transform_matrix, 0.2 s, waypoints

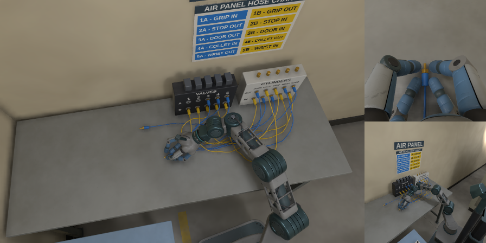R 610 226 28, 5 74 -68, 67 -53 -53, 26, tips 0 -23 157, 23 0 158, 0 22 157, -22 0 158. Base. Camera 176 332 1226, 43 -16 -89, -33 -94 1
matrix: 0.743 0.667 0.052 0.610 0.423 -0.529 0.736 0.226 0.518 -0.525 -0.675 0.028; gripper: 0.026; thumb: 0.000 -0.023 0.157; index: 0.023 0.000 0.158; middle: 0.000 0.022 0.157; ring: -0.022 0.000 0.158
base: 0.000 0.000 0.000

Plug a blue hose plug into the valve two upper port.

matrix: 0.743 0.667 0.052 0.609 0.424 -0.529 0.735 0.227 0.518 -0.524 -0.676 0.024; gripper: 0.019; thumb: 0.000 -0.019 0.157; index: 0.018 0.000 0.158; middle: 0.000 0.017 0.157; ring: -0.017 0.000 0.158
